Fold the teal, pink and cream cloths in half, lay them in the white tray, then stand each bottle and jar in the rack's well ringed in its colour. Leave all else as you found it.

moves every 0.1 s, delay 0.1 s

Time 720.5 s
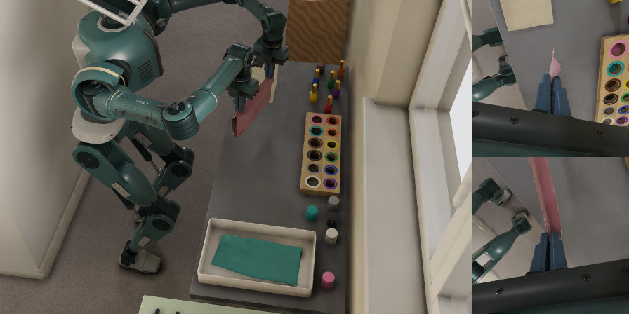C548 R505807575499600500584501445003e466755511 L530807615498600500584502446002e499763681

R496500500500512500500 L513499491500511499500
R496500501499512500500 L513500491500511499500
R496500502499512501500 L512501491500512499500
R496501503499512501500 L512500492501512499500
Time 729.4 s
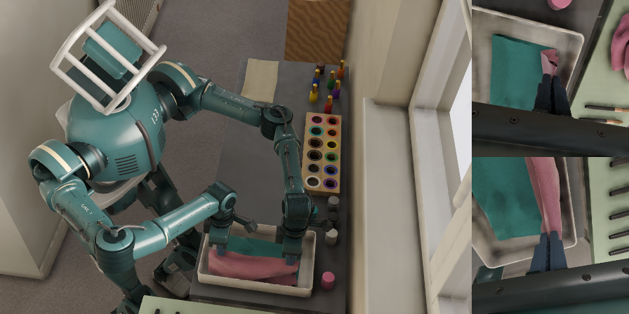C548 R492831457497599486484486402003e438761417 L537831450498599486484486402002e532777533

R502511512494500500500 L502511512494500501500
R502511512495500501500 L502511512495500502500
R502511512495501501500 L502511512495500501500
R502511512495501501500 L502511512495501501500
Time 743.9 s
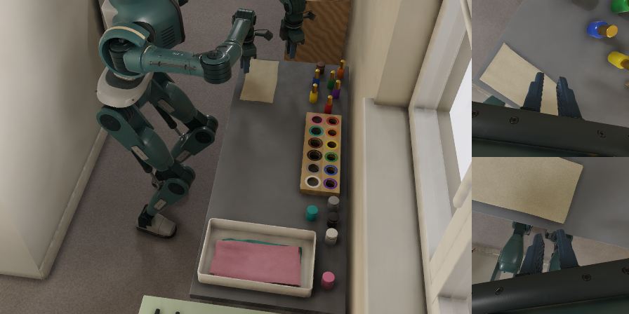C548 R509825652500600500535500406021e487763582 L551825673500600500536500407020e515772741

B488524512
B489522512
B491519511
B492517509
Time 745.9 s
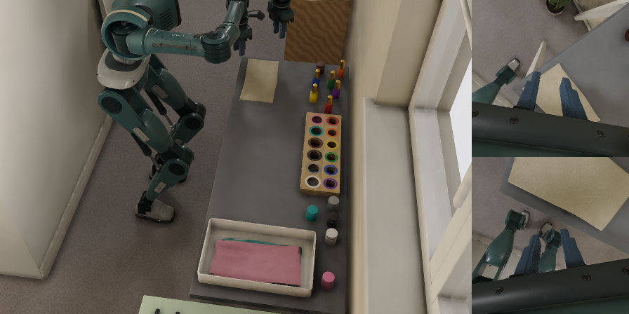C548 R504825672500600500557500418031e486764598 L542825700500600500558500418030e505773766

R500503480500483500500 L487503496500484500500
R501503478500483500500 L484504495500484500500
R502504477500484500500 L482506494500484500500
R503506477500484500500 L482507494500483500500
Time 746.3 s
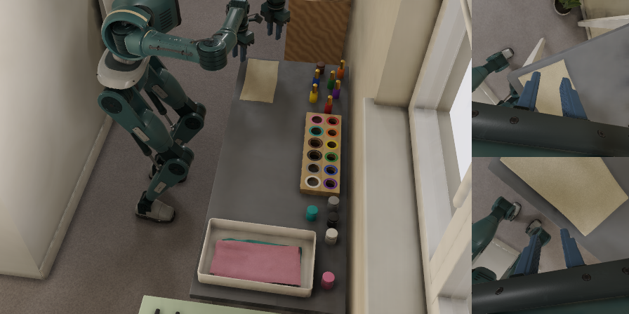C548 R505826664500600500574500432031e483765592 L537826699500600500573500432030e504774767

R503508478500484500500 L482508493500483500500
R503509479499484500500 L481508492500484500500e500501500
R504509479499484500500 L480509491500484501500
R505510479500484500500 L480510490500484500500
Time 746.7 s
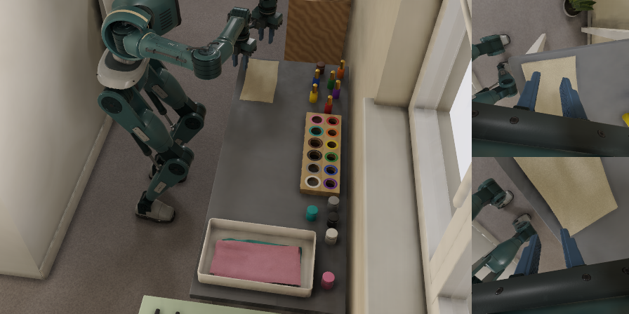C548 R506830654500600500589500455031e478767583 L528830695500600500589500454030e504775767

R505511480500484500500 L480512490500484500500
R504512482500484500500 L480512490500484500500
R504510486500487500500 L484510492500487500500
R503507489500491500500 L488508493500491500500
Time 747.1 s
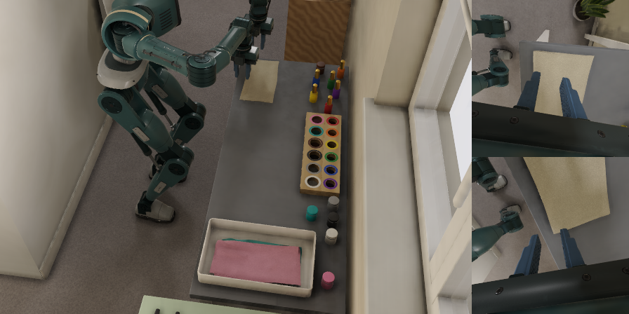C548 R508834646500600500597500474031e475769578 L520834692500600500597500474030e505778765

R502504494500495500500 L494504496499495500500
hold
R500500500
hold
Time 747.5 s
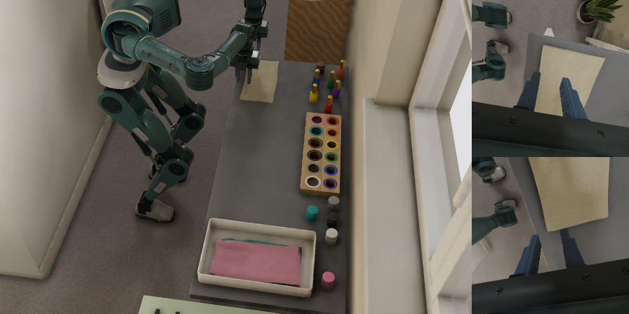C548 R509836643500600501599500483031e474771577 L517836690500600500598500483030e505779764

R500500500 L500501500
R500504501 L499504501
R501508502499500499500 L497508503500500499500
R501513503499500498500 L496514504500500498500
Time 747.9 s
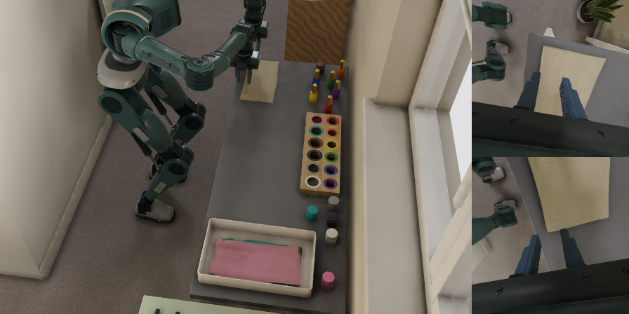C548 R509838643501600500599499483031e475771577 L516837690501600500598499483030e505780765

R501517504499500497500 L495518505500500498500
R500519504499500497500 L495520504500500498500
R500520503 L496520504500500497500
R501520502500501498500 L497519503
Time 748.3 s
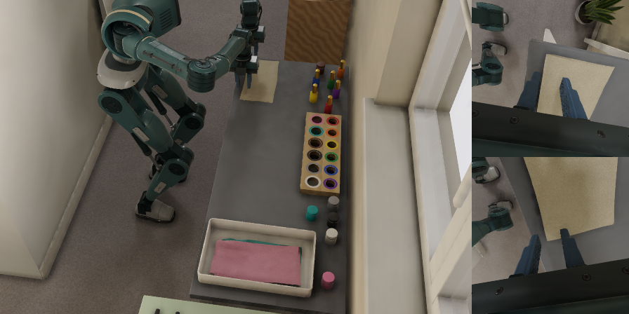C548 R509845645504600499598496483031e476775579 L514846692504600499598496483030e503784767

R501520501e502506503 L498518502
R500516501 L500515500e500503499
R500511501 L500511500
R500506500 L500505500
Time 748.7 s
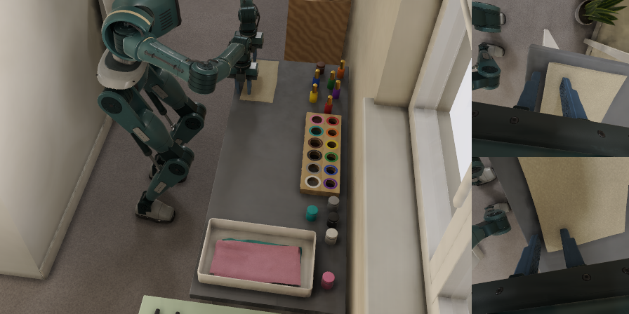C548 R509852646505600499598494482031e476777580 L514852693505600499598495483030e503786767

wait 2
R500500500
L500500500
R500501500 L500501500
R500502500 L500502500
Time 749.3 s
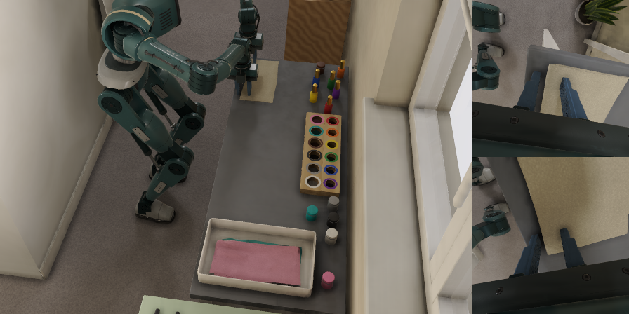C548 R509853645505600499598494482031e476778580 L514852693505600499598495483030e503786767

R500503500 L500503500
R500503500 L500503500
R500503500 L500503500
R501503500
R501504500
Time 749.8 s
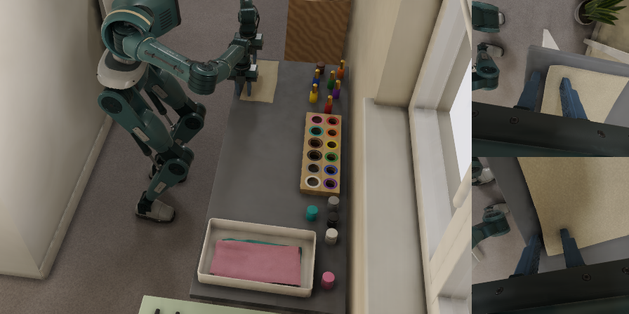C548 R509854645505600499598494482031e476778580 L514853693505600499598495483030e503786767

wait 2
R501503500500500500469 L501503500500500500470
hold
R503502499 L502503500
R501502499 L502503500
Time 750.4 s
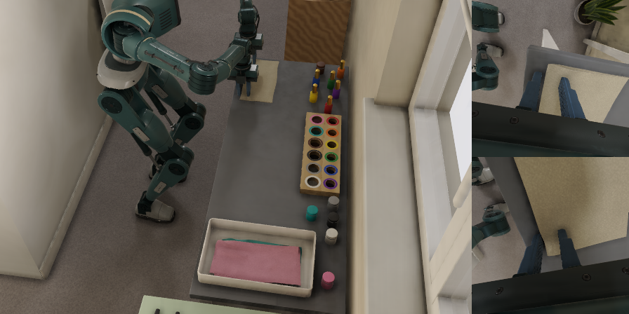C548 R510854645506600499598494482016e477778580 L515853692506600499598494483019e503786767

R502503499 L502503500
R503503498 L504503500
R503503497 L505503501
R504503497 L505503501
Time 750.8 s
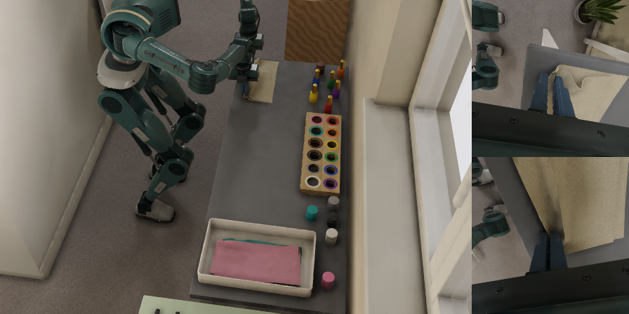C548 R510853646505600499598495482003e477778581 L514852692505600499598495483009e503786766

hold
R503503498 L504503501
hold
L503502501
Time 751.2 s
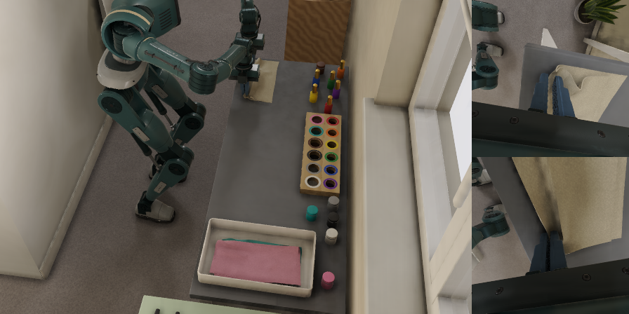C548 R511853646505600499598495482003e477778581 L515852692505600499598495483009e503786766

hold
L503503501
R502502498
hold
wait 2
